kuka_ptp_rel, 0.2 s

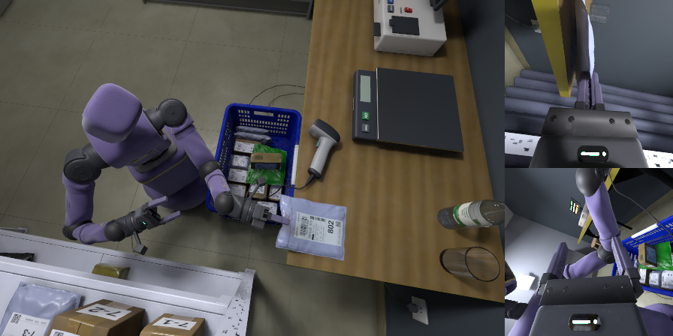R joints 52 47 -28 132 -73 30 -154, 393 -5 767, 24 96 11, 50 -3 -87, 68. L joints 75 0 -6 86 -45 -66 122, 628 247 790, 79 61 -8, 6 6 100, 2. Torso joints 11. Camera 640 143 1456, -28 18 -94, 58 81 -2

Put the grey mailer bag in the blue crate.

R: PTP_REL {A1 -0.09, A2 -0.01, A3 0.02, A4 -0.01, A5 0.03, A6 0.01, A7 -0.09}
R: GRIP(68.0)
L: PTP_REL {A1 3.47, A2 -0.59, A3 -0.87, A4 2.18, A5 1.09, A6 -2.74, A7 -3.65}
L: GRIP(3.5)
